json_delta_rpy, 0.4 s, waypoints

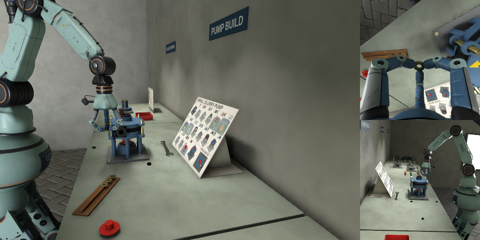R 371 -198 1020, 0 -1 -100, 86 51 0, 19, tips 0 -19 132, 14 8 132, -15 8 132. Base. Camera 412 -1109 1258, 27 94 -22, 96 -27 1

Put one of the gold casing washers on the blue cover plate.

{"arm": {"position": {"x": 10.1, "y": 79.8, "z": 42.1}, "rotation": {"roll": 0.7, "pitch": -0.2, "yaw": -13.5}, "grip": 0.03, "thumb": {"thumb_x": 0.0, "thumb_y": 2.3, "thumb_z": -1.3}, "index": {"index_x": -2.0, "index_y": -1.8, "index_z": -1.6}, "middle": {"middle_x": 3.1, "middle_y": -2.5, "middle_z": -2.0}}, "base": {"forward": 0.6, "left": 0.3, "turn_left": 0.0}}
